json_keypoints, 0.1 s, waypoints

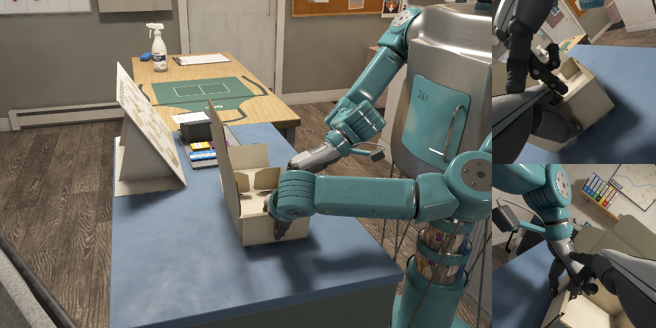R 504 92 954, 26 13 -96, 96 -8 26, 0, tips 51 87 90, 15 57 127, 6 43 74. L 550 97 882, 0 -13 -99, -2 99 -13, 4, tips 15 -46 123, 20 -64 124, 5 -66 123. Base. Camera 808 801 1430, -23 -86 -45, -97 26 0
{"right": {"points": [472.2, 76.4, 1068.9, 494.3, 92.8, 951.7, 513.6, 91.2, 956.8], "thumb": [51.1, 87.2, 90.4], "index": [15.5, 57.5, 126.5], "middle": [6.2, 43.2, 74.2]}, "left": {"points": [550.6, 113.0, 1001.0, 549.8, 108.8, 880.5, 550.2, 85.1, 883.7], "thumb": [15.2, -46.2, 122.9], "index": [20.4, -64.4, 124.5], "middle": [4.7, -66.0, 122.7]}, "base": [0.0, 0.0, 0.000]}

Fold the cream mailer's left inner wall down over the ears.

{"right": {"points": [477.7, 67.2, 1054.1, 500.2, 83.6, 937.0, 519.5, 82.1, 942.2], "thumb": [24.4, 33.2, 71.3], "index": [11.6, 51.6, 124.5], "middle": [6.2, 43.2, 74.0]}, "left": {"points": [550.5, 112.1, 1001.4, 550.2, 106.6, 881.1, 550.5, 86.8, 883.7], "thumb": [16.7, -64.8, 113.8], "index": [19.9, -48.9, 119.6], "middle": [5.0, -56.9, 118.5]}, "base": [-0.1, 0.6, 0.000]}
